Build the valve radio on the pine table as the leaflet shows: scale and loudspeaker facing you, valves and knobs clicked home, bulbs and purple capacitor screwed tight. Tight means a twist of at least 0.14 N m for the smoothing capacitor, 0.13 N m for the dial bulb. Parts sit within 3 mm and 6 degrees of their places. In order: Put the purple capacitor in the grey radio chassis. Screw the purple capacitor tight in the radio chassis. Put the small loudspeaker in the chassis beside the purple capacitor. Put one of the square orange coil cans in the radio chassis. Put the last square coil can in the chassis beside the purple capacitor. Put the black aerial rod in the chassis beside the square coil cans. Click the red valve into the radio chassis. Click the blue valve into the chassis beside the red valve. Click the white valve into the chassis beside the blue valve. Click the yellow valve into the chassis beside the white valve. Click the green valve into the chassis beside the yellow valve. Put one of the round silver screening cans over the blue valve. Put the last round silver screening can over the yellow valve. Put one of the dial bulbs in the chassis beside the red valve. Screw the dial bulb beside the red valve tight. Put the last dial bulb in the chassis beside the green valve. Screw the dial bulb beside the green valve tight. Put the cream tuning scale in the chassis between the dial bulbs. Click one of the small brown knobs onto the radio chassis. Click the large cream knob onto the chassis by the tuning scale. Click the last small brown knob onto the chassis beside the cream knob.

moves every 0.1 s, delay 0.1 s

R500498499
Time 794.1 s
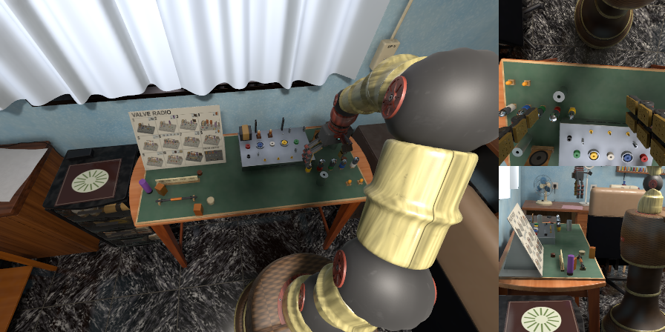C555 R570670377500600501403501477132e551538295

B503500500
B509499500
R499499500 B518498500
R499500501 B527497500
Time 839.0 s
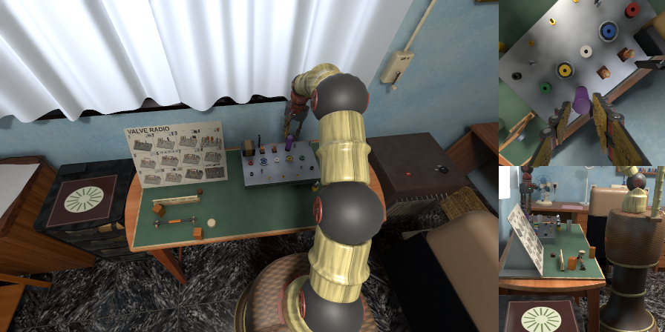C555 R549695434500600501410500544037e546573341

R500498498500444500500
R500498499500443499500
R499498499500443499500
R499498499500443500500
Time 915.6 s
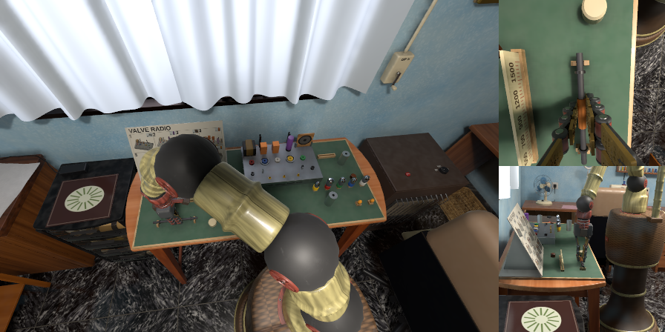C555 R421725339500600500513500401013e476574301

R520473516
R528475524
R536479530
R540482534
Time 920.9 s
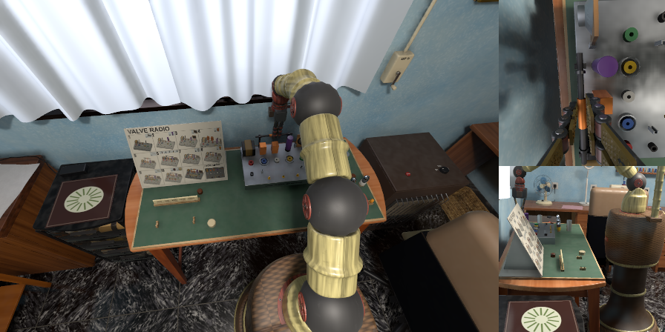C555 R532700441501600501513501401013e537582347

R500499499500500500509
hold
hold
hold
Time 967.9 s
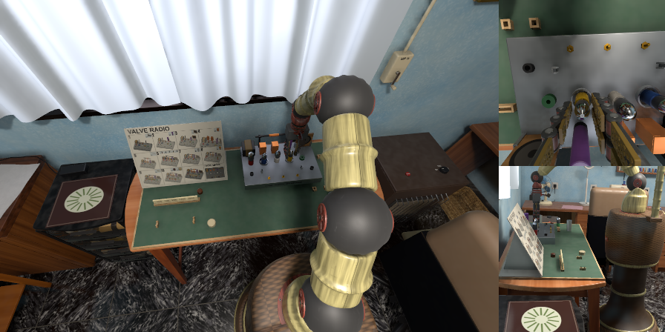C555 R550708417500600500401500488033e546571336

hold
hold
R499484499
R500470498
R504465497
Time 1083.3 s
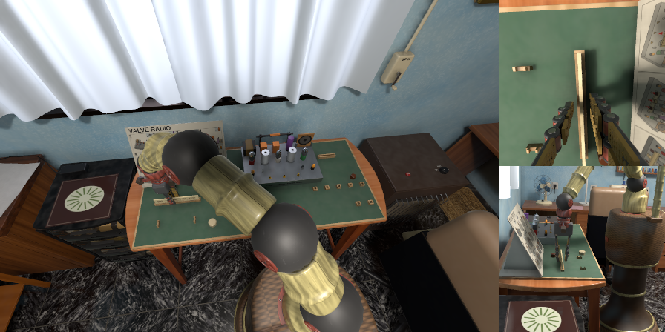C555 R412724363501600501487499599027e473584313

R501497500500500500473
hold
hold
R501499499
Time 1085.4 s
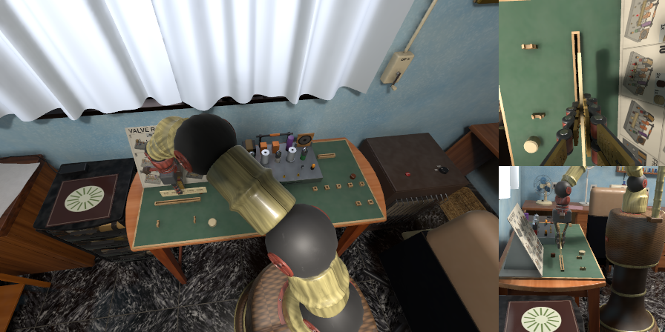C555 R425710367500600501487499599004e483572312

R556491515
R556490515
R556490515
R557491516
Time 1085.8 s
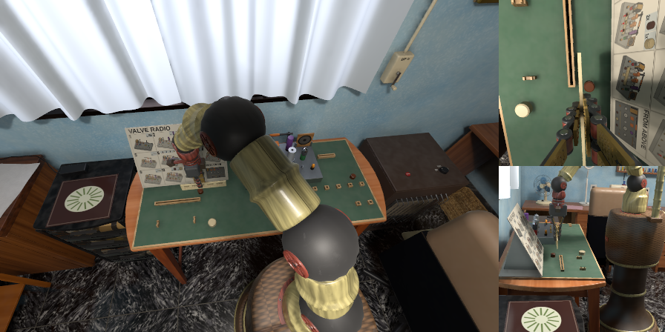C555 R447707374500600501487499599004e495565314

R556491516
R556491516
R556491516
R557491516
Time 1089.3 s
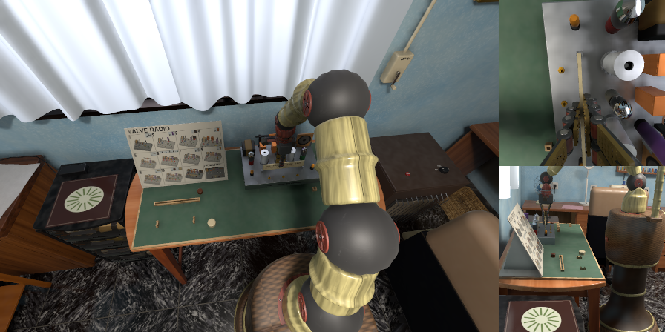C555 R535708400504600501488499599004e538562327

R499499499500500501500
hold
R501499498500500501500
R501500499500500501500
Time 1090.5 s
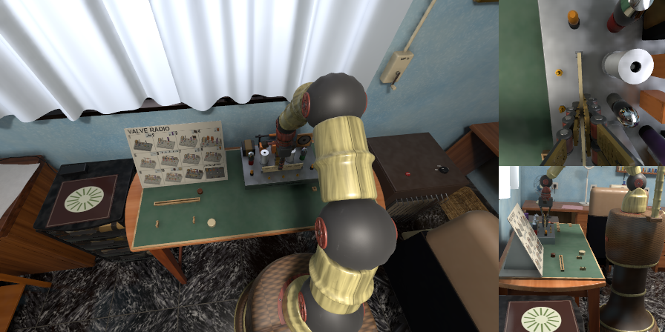C555 R535713401502600501488499599004e538565330

R500501499499500500510
R500501499499500500508
hold
hold
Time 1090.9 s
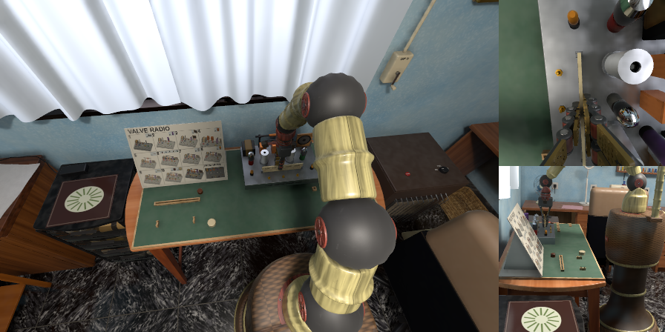C555 R535713401502600500488500599004e538566330

hold
hold
hold
hold
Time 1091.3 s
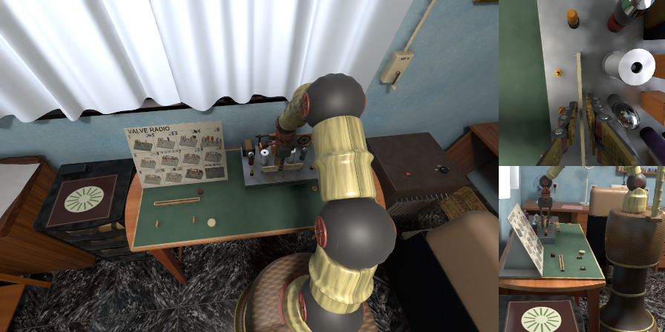C555 R535713400502600500488500599014e538566330

R501498498
hold
hold
hold
R500490499
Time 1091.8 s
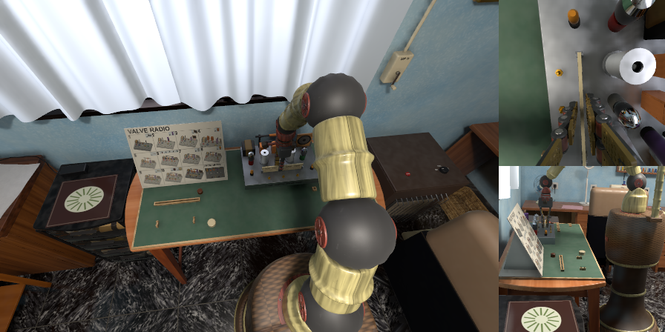C555 R535713400502600500488500599014e538566330

R499482499
R496474497501499500500
R490474493500497500500
R480479488500493500500
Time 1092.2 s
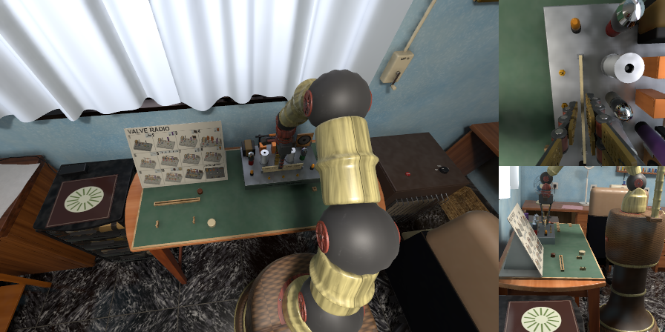C555 R534706399502600501487499599014e538562327

R469488483500489500534
R458496479500486500500
R452501476499484500500
R448503476499483501500
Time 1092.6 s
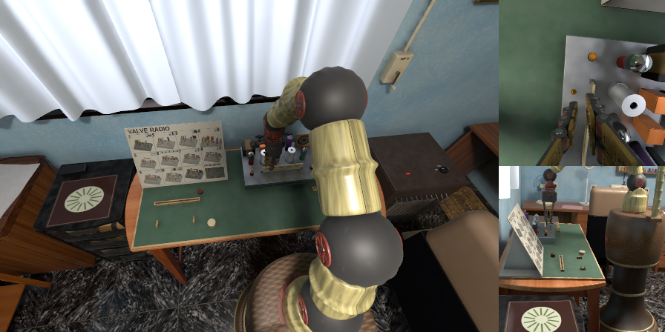C555 R520702393502600501471499596014e532557321

R448504478499483501500
R448504480500483501500
R447504482500483501500
R446504483500483502500
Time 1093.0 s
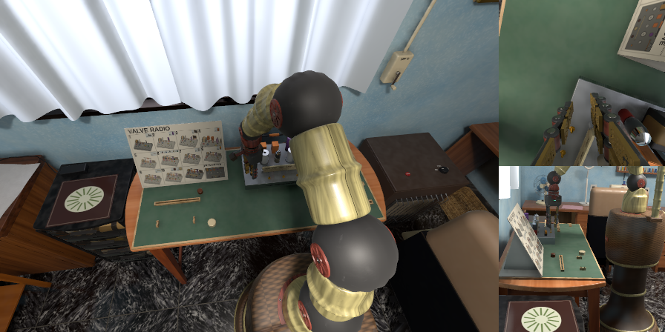C555 R499705384502600501449500586033e522557318

R446504485499483502500
R446504488499483501500
R445504490499483501500
R444504492500483501500
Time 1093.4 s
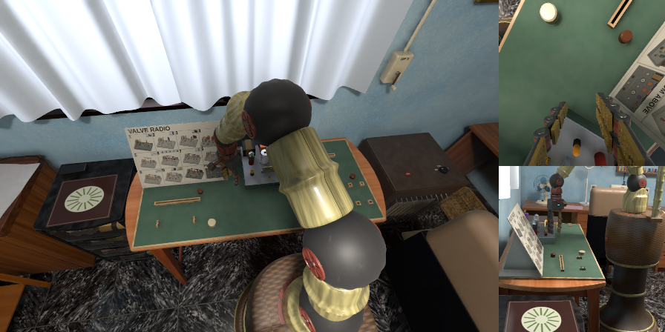C555 R476707379502600501429501571048e511560316

R445504493500483502500
R446503496500484502500
R449504498499485502500
R456508500500487501500
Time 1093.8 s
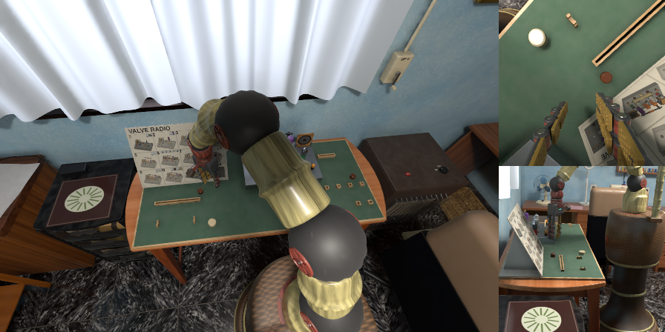C555 R454709376501600501415500552048e499565316

R466514500500489501500
R477521500500492501500
R487525500500495501500
R495523500
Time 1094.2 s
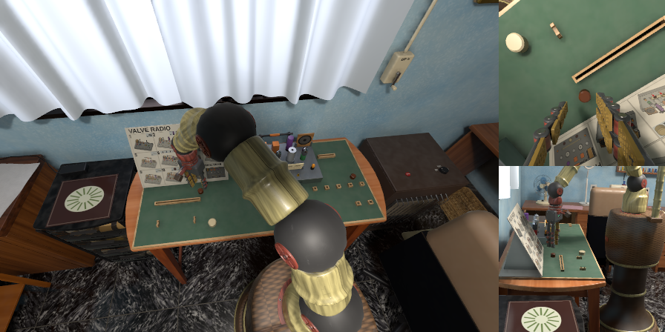C555 R441716376501600500408501540048e490572318

R500516500
R501507499
hold
R501498499
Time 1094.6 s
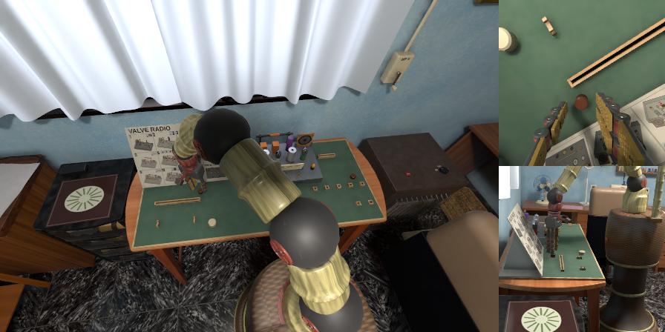C555 R440723376501600500408500539048e488578320

hold
hold
hold
R502498500
hold
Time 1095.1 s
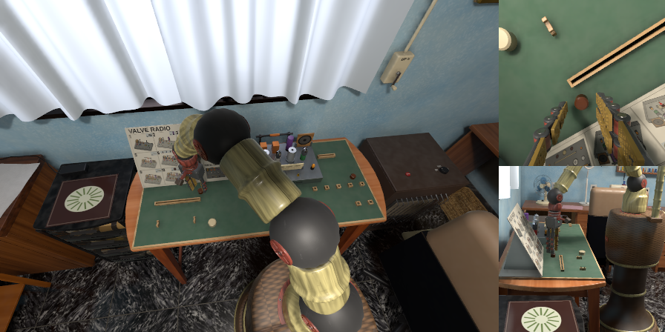C555 R440723376500600500408500539048e488578320

R502498500
hold
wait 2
R501506499
R501513499500500501500
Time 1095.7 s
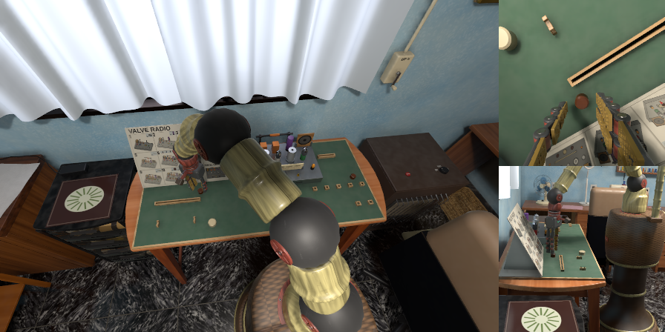C555 R440723377500600500408500539048e488578321

R502516499
R501512500
R501506499
hold
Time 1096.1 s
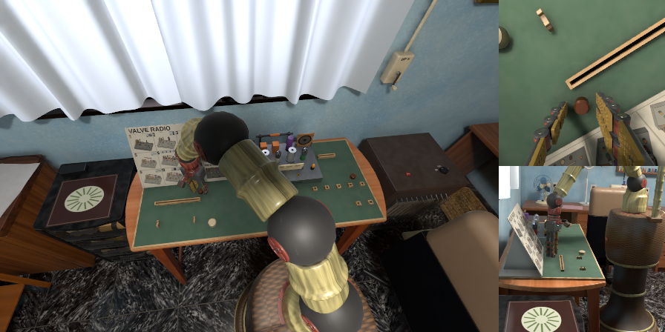C555 R440729377500600500408500539048e487582322

hold
R502498499500500500468
hold
hold
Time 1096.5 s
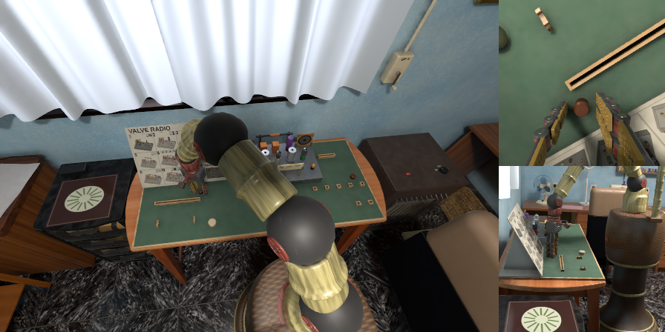C555 R440729377500600500408500539048e486582323

hold
hold
hold
hold
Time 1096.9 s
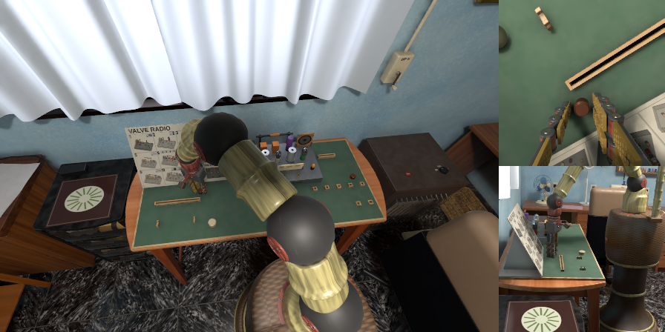C555 R440729377500600500408500539033e486582323

hold
hold
hold
hold
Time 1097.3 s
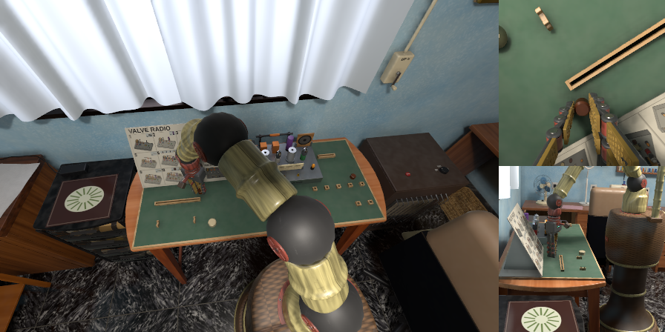C555 R440729377500600500408500539024e486582323

hold
R502489499
R504480500
R510472501500498500500
R519472502500497500500
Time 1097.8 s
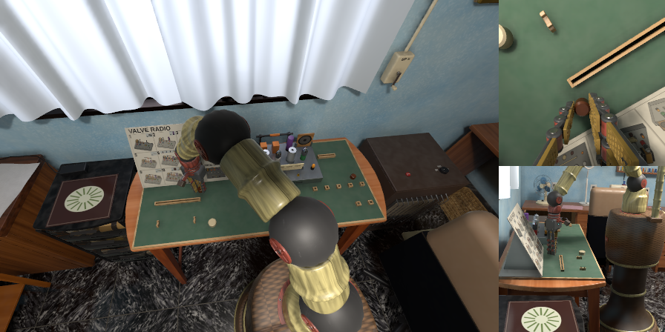C555 R441725377500600500408499539024e488579321

R529474504500495500500
R538478505500494500500
R546482506500492500500
R551485507500491499500
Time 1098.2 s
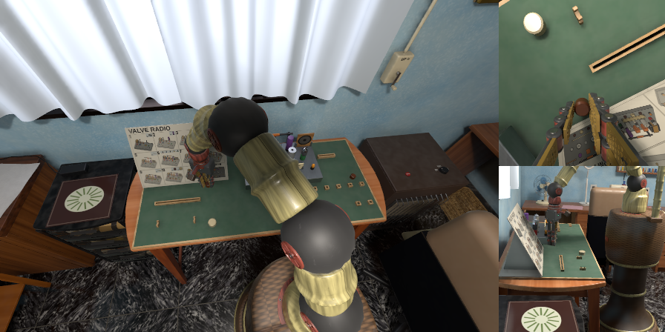C555 R453715379499600501405499531024e496571320

R555488507499490499500
R556489507499490499500
R556489508500490499500
R556489508500490499500
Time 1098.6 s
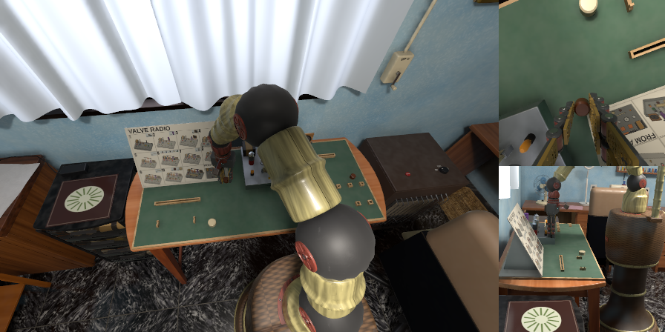C555 R475711382499600500402499518024e507564320

R556489507500490499500
R556490507500490499500
R556490507500490499500
R556492508500490499500
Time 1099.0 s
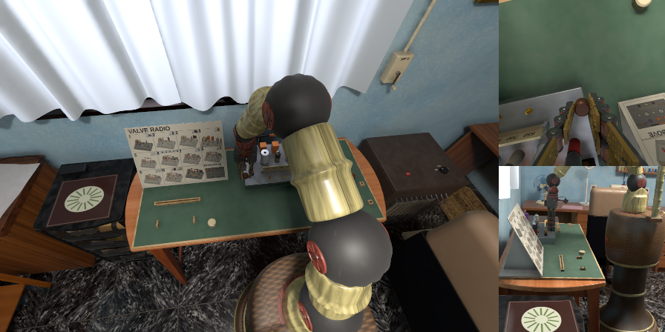C555 R497707386499600500400499504024e519560319

R553495507500491499500
R549500506500492499500
R539506505500493499500
R528512504500495499500
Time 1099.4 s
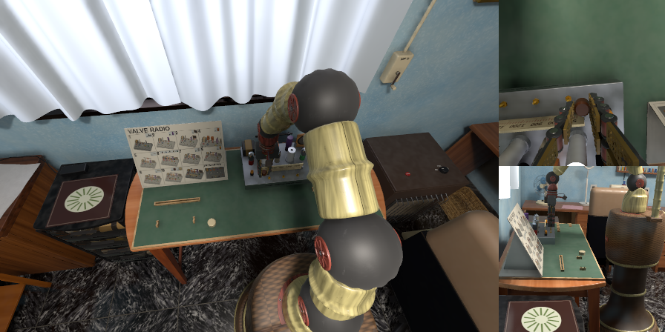C555 R518706389499600500400499491024e530558320

R514515502
R505513500
R501507499
hold
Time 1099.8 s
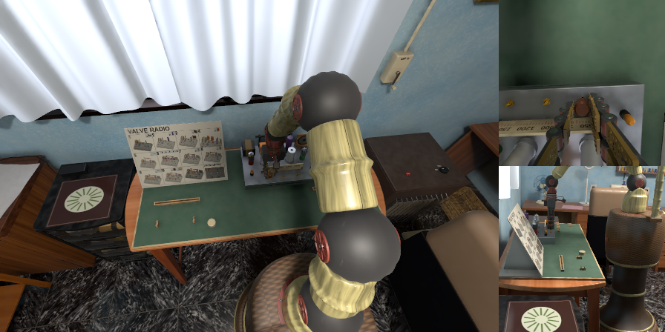C555 R523712389500600500401500488024e533561324

hold
hold
R500500499
R499502499
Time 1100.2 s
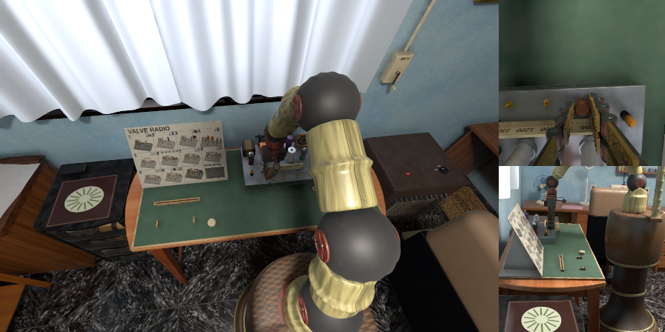C555 R523712390500600500401500488024e533562324

R500504499
R500504499
R501504499
R501505499501500500500
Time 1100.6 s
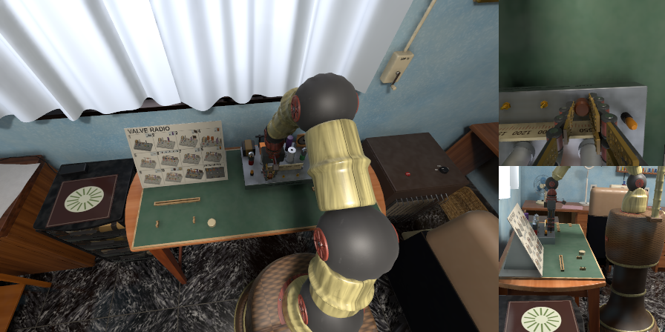C555 R523715389500600500401500488024e532563325

R501507499
R501508499
R501507500
R501509499
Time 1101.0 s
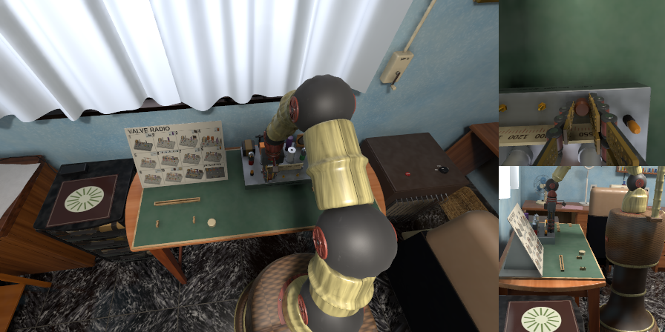C555 R523717390501600500401501488024e532564327

R501510499
hold
hold
R501506499
R501502499
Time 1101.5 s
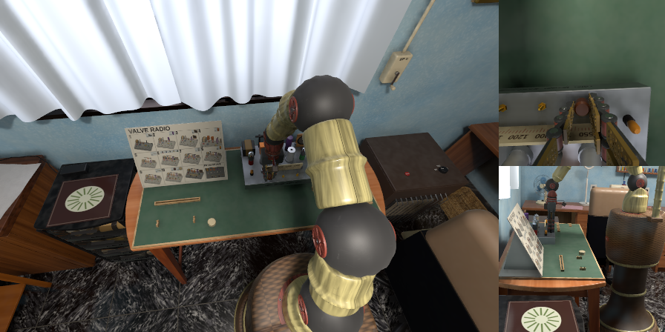C555 R523717391501600501401501488024e532565329

R501499499
R501497499
hold
hold
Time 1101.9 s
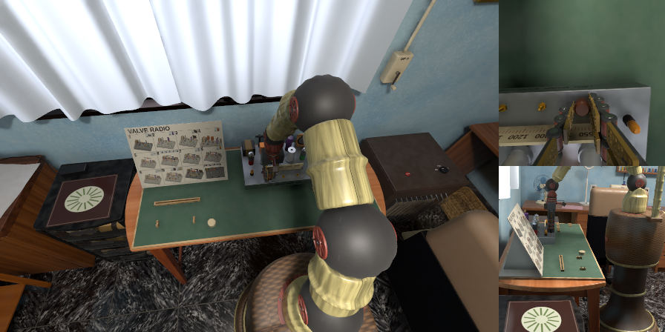C555 R523717390501600500401501488024e532564326

R501497499500499501510
hold
hold
hold
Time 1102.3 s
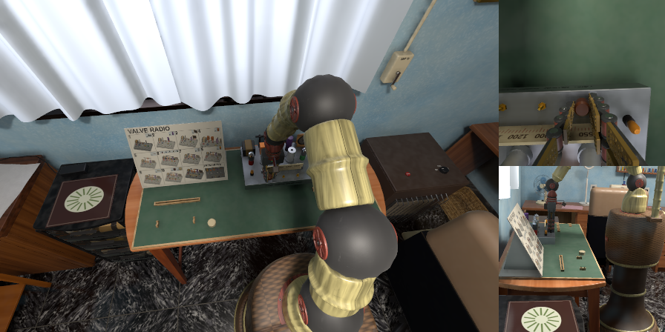C555 R523717389500600501401500487024e532564326

hold
R501498499
hold
hold
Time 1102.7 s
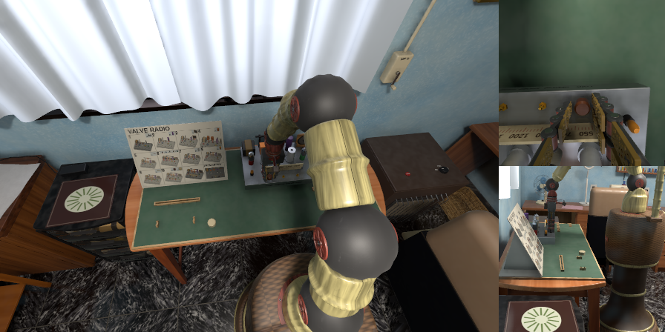C555 R523716389500600501401500487034e532564326

hold
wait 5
R500491499
R499484498
R496477495
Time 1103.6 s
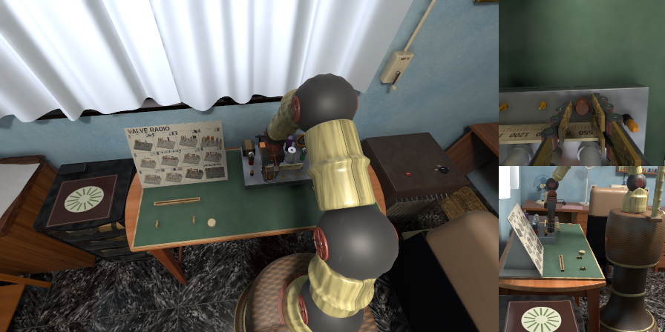C555 R523715389500600501401500487034e532563325

R491478490500500500524
R482482485
R473489478
R465495471
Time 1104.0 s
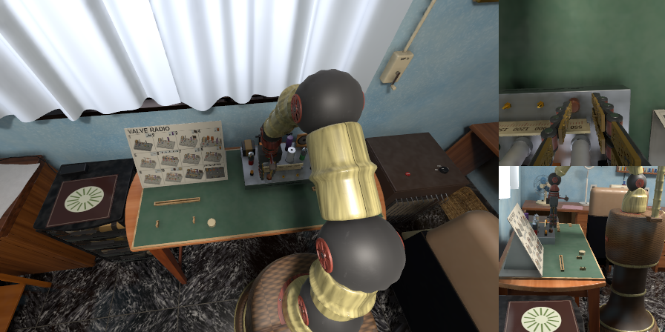C555 R517707385500600501401500487034e531558319

R460499467
R457503464
R457505464
R457505464
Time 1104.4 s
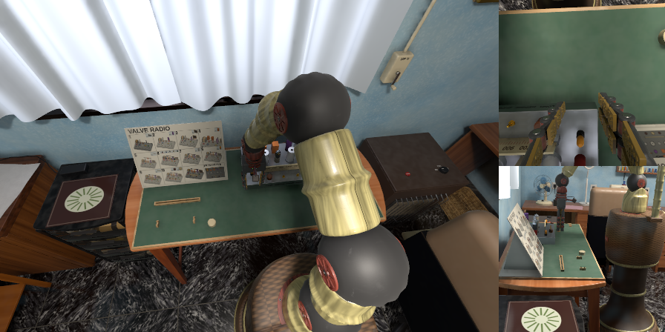C555 R501708372500600501401501487058e523555313

R457505465
R457505464
R457505464
R457505465
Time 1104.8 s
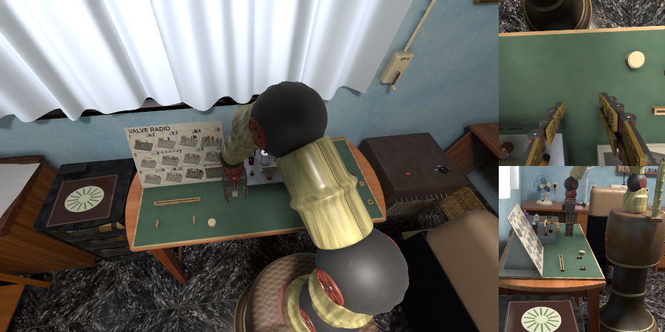C555 R483710357501600501401501487058e514554307

R458507465
R461510466
R464512469
R472515476
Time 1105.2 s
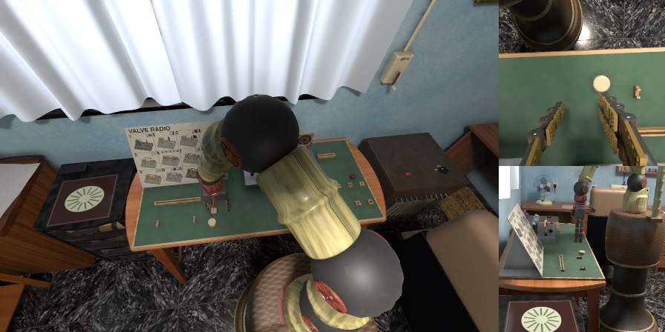C555 R466714344500600501401501487058e504556302

R479517483
R489517490
R496513496
R501507498
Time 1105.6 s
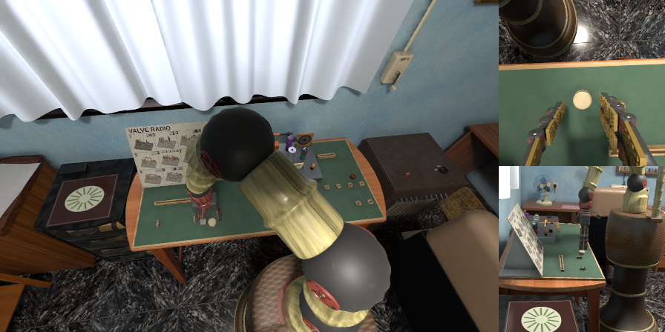C555 R458721338500600501401500487058e496560301

R501501499
hold
hold
R501506499
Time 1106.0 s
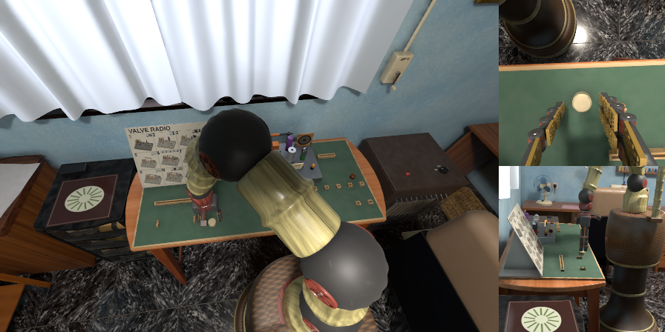C555 R458723337499600501401500487058e495562302

R501513499
R501516499
R500512500
R501506499
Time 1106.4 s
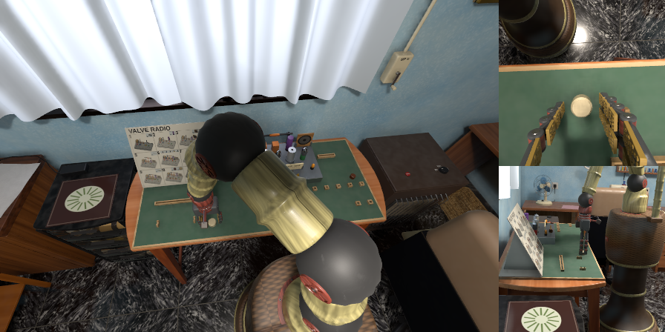C555 R458728337500600500401500487058e493565304

R502501499
hold
R501498500500501500468
hold
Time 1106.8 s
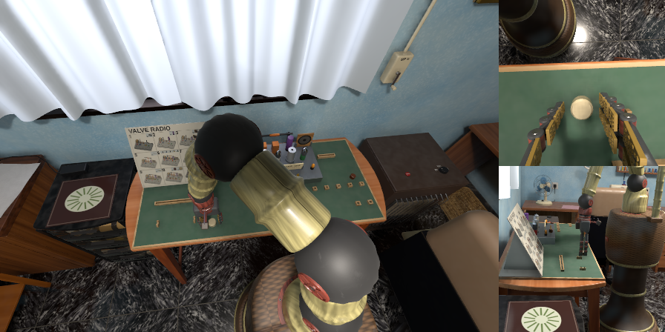C555 R458729337499600500401499487058e492566305

hold
R501498499
hold
hold
